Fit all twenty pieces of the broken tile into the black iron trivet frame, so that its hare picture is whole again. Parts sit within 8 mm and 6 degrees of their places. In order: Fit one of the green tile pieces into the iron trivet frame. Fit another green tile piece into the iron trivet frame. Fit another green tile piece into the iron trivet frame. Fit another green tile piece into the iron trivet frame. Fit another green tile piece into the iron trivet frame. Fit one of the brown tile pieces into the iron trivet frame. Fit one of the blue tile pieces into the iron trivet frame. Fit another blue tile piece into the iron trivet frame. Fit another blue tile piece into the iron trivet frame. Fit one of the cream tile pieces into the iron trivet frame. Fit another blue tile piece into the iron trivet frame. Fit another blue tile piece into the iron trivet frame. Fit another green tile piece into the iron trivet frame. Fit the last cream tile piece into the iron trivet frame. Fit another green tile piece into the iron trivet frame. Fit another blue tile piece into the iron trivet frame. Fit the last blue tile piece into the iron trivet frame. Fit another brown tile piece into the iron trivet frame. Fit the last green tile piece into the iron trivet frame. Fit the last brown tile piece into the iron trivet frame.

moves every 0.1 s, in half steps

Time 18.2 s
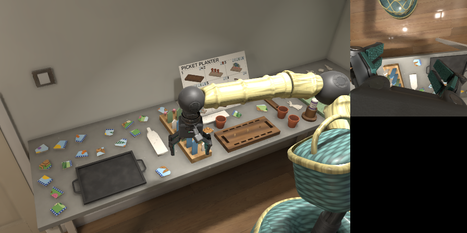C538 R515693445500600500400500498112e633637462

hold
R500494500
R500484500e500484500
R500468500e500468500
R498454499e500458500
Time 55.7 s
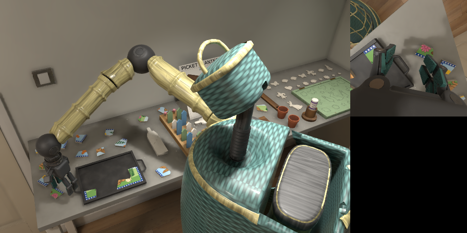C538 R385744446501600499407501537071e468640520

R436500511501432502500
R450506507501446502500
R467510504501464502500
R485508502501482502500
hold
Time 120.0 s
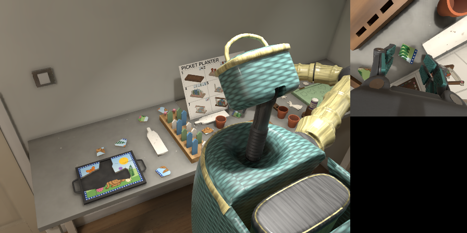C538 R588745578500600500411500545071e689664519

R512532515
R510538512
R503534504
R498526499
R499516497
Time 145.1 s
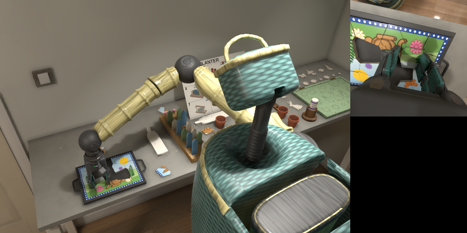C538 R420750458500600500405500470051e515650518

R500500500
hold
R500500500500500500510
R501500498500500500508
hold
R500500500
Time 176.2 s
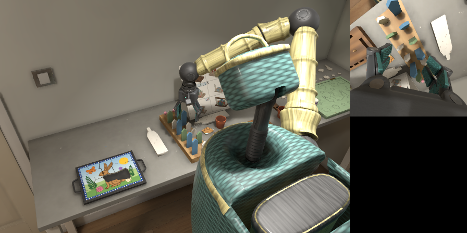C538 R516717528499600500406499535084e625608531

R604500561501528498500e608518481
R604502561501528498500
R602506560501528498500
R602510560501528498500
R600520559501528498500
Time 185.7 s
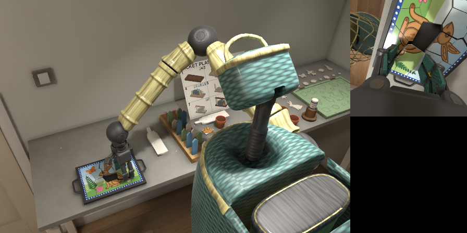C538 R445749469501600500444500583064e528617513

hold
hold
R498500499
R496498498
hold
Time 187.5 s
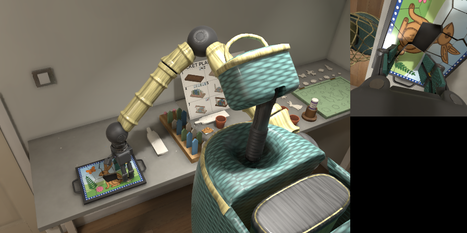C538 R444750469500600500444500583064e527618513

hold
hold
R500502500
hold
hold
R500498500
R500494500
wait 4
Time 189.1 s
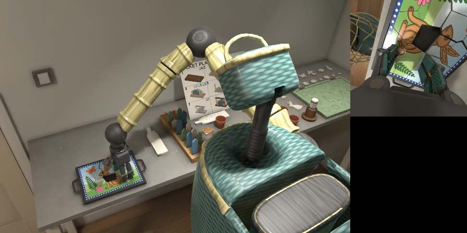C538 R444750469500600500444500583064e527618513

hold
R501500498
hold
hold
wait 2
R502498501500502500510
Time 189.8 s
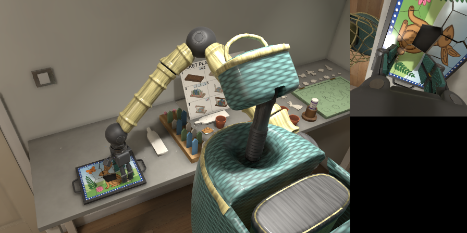C538 R444751468500600500444500583064e526619513

R502498501500502500508
hold
hold
R502498501500502500497
R512484511500512500500
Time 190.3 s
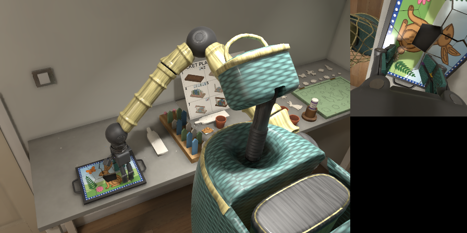C538 R444750469500600500444500583070e527618513

R529466523500526500500
R554454540500546500500
R575448556500566500495e579424499
R582446564500576500500
R585446563500576500500
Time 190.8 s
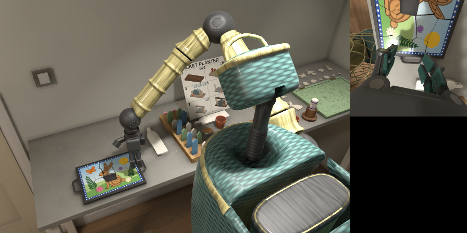C538 R457740479500600500482500598064e544602513

R585448563501576498500
R584448565501578498500e589430480
R584446565501578498500e588434473
R584446565501576498500e589438471
R584448565501576498500e587444470
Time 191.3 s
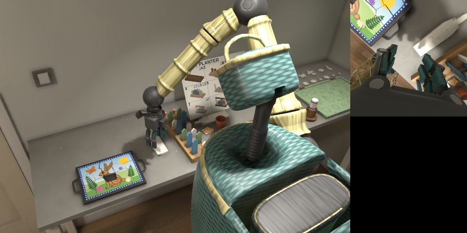C538 R480726496499600500552500586064e569584508

R585454567501578498500e582448465
R587468568501580498500e572456464
R589482567501582498500e559462463
R592492571501586498500e558472473
R593496574501586498500e564486489
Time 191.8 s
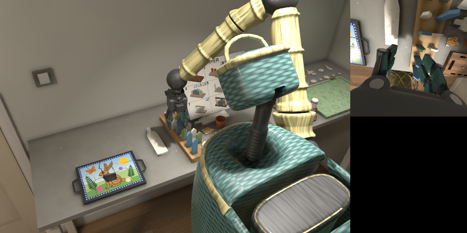C538 R503717514499600500596501528064e589574500

R595500575501586498500e564492497
R595502573501586498500e564496498
R594502572501586498500e559498498
R588510569501582498500e553504502
R577536561501570498500e518508509
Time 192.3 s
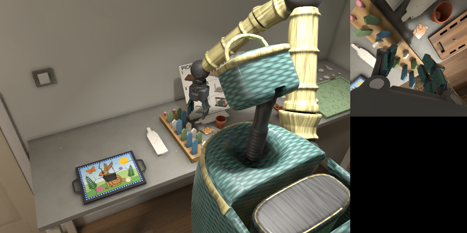C538 R531718535499600500583501443064e608574501

R562568549501556498500
R545592536501542498500
R532602525501532498500
R524592519501522498500
R516570513501514498500
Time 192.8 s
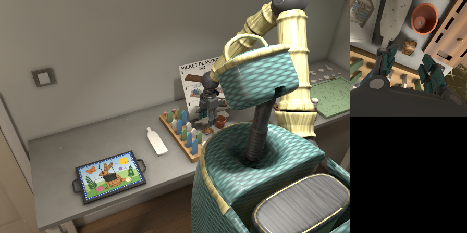C538 R543740544500600499555499417064e598581510

R506536505503506499500
R502510501503502499500
hold
hold
R498518499500500500489
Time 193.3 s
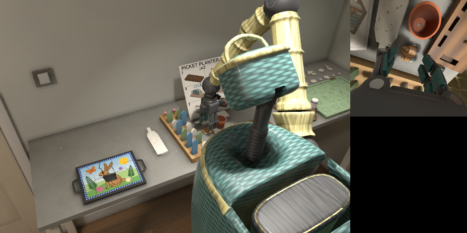C538 R544745545500600500553500415064e594583512

R496534498
R498540499
R500534500
R500526500
R498516499
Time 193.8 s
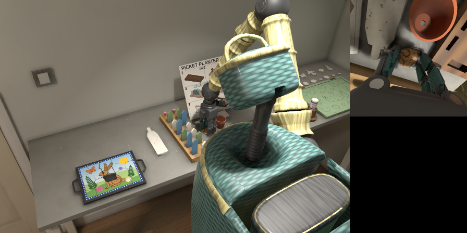C538 R544753545500600500553500415053e587588516

R498508499
hold
hold
R500498500500500500482
hold
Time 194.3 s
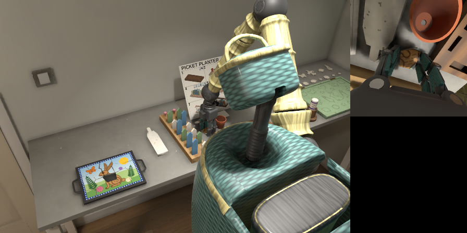C538 R544755545500600500553500415053e586588517

hold
hold
hold
hold
R498474499500498500490
R496444496500496500500
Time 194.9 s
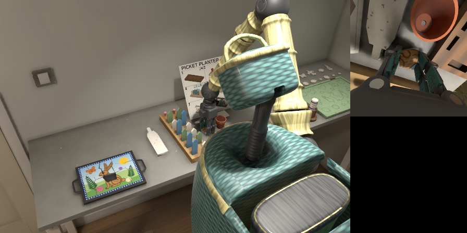C538 R543751545500600500554500416042e588587516

R488414489500490500500
R479396483500486500500
R475388483500482500500e561452446
R473390482498480499500e559460449
R463402472498472499500e548472462
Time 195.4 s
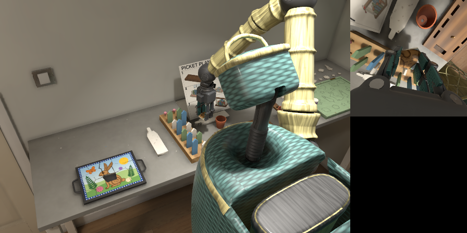C538 R538726541500600500564500423042e603575503

R447422462498462499500e530484477
R429454451500450500500e502498496
R412482440500440500500e477512515
R405498434498434499500e460518527
R404502433497430501500e452522529
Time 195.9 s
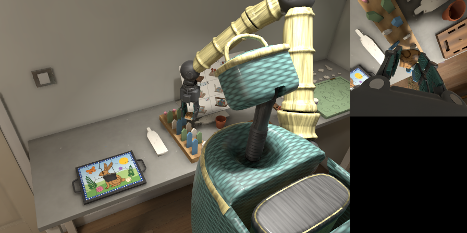C538 R516714526501600500595499468042e601574502

R404502434499430502500e449524530
R404504434499432502500e444528530
R405512434497432501500e436532530
R407524435497432501500e426536532
R409534436499434502500
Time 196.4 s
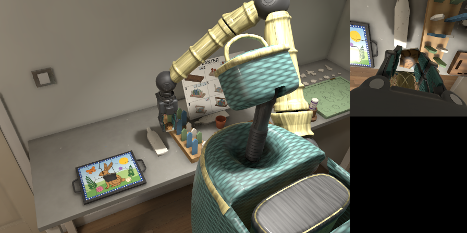C538 R491718508501600500595499531042e584581509

R409540436499436502500
R412544435499436502500
R411544437499436502500
R411544437497436501500
R409544436497436501500
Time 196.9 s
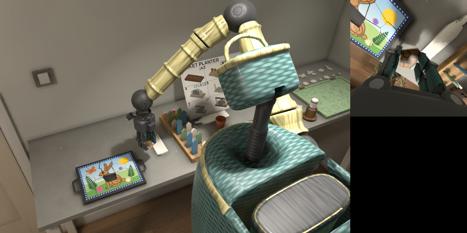C538 R469728493501600500565499576042e559595515

R409546436499436502500e408560505
R411544437499436502500e407560498
R412544435499436502500e410566497
R411544437499436502500e413570494
R411544437499436502500e414572488
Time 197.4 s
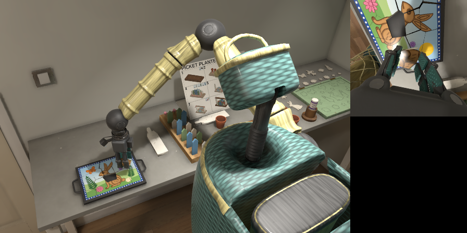C538 R443740475501600500505500600042e535612515

R413542438499438502500e420572486
R431538450499450502500e434560485
R453532465499464502500
R475520483499482502500
hold
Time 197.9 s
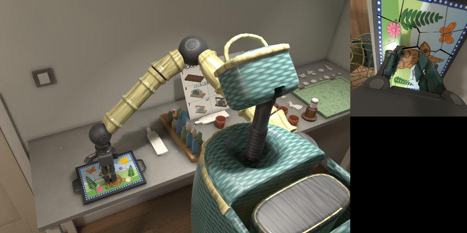C538 R429748465501600500471500596042e519626511

hold
hold
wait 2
R501502498
R501504498
R500508500
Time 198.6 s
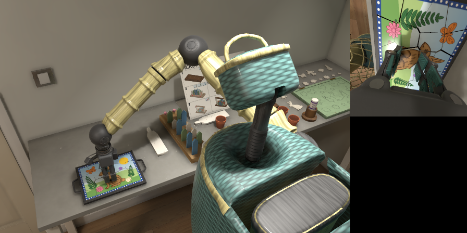C538 R429749465500600500472500596042e519626511

R500510500
R500508500
hold
hold
R498498499500500500510
R498496499499500502529
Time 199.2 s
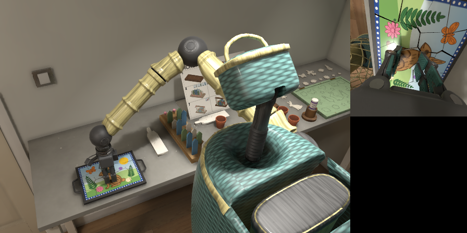C538 R429750465500600500472500596042e518627511

R501478498
R503456499498500504538
R503434499496500507500
R502418496493498510529
R501410498493500510500
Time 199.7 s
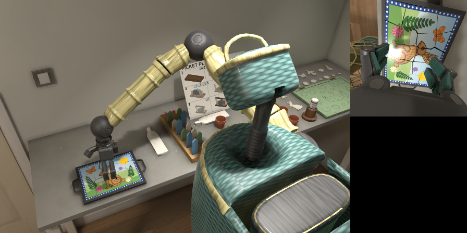C538 R429739465496600498472501596095e526621514

R502410496494500508500e546460510
R503410495494500508500e546462507
R502412496494500508500e546468512
R501428498494500508500e538476510
R500446500e528484507
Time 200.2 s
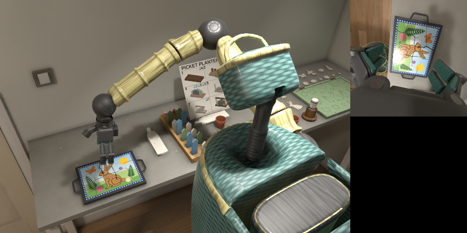C538 R430713464486599491471504596112e538612517

R501472498498500504500e513494505
Re505498503
hold
hold
hold
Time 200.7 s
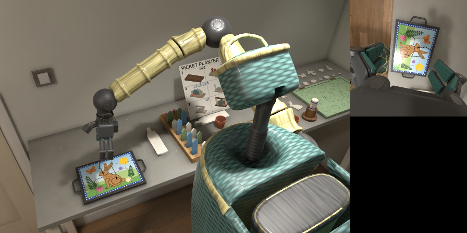C538 R430710464485598491471505596112e540611517

hold
hold
hold
hold
hold
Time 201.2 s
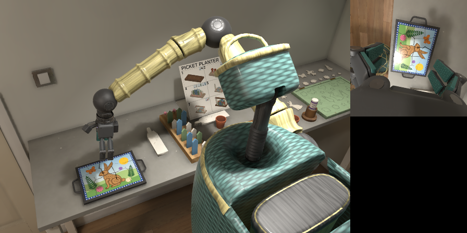C538 R430710464485598491471505596112e540611517

hold
hold
hold
hold
hold
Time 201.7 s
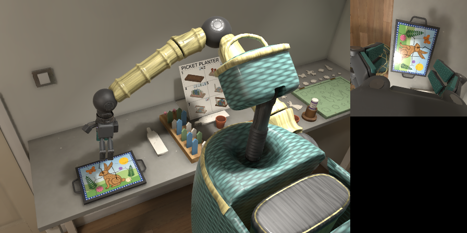C538 R430710464485598491471505596112e540611517

done
